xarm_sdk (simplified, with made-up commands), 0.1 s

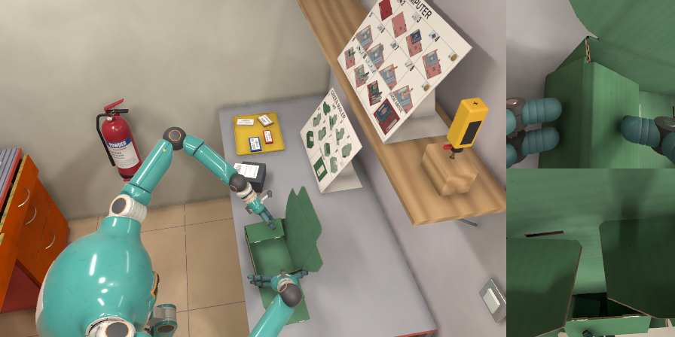R 609 15 48, -4 71 -71, -100 -3 2, 126, tips 0 -102 126, 12 103 129, -12 111 120. L 619 224 61, 51 -43 -75, 8 -84 53, 41, tips 0 30 129, 12 -28 131, -12 -30 131. Base. Camera 489 -702 1404, 5 68 -73, 99 -13 -5
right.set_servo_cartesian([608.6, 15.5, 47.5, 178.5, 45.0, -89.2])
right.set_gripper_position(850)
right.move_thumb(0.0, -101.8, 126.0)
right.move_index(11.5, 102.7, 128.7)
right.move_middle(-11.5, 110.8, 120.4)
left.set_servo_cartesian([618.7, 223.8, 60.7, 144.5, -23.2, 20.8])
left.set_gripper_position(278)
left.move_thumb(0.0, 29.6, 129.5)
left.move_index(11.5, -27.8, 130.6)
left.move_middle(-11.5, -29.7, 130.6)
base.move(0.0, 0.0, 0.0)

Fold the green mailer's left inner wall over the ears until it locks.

right.set_servo_cartesian([609.8, 17.3, 42.5, 179.1, 44.9, -87.2])
right.move_thumb(0.0, -101.9, 125.9)
right.move_index(11.5, 101.9, 129.1)
right.move_middle(-11.5, 111.8, 115.4)
left.set_servo_cartesian([618.5, 222.9, 60.7, 145.0, -23.0, 20.8])
left.set_gripper_position(174)
left.move_thumb(0.0, 24.5, 129.6)
left.move_index(11.5, -27.9, 130.5)
left.move_middle(-11.5, -15.7, 125.6)
base.move(-0.1, 0.0, 0.0)
